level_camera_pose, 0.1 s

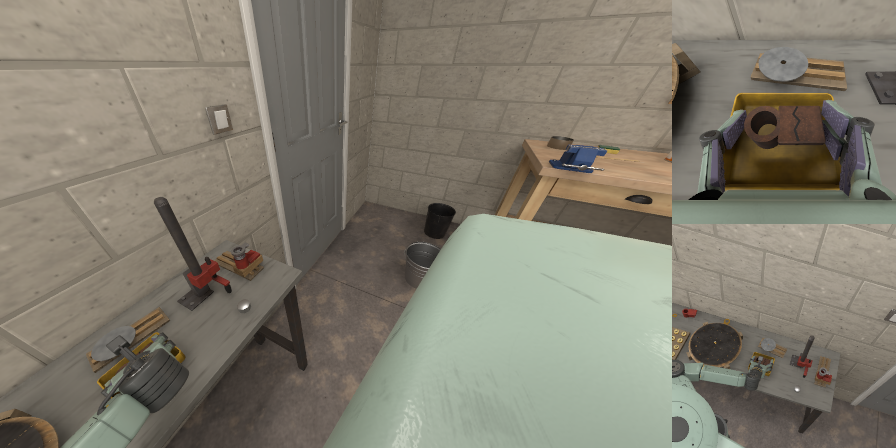R -469 574 242, -70 61 36, 46 0 89, 91. Base. Camera 610, 0 58 82, 100 0 0
R383643311430561536546500589091 B500500500

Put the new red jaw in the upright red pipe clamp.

R382636310
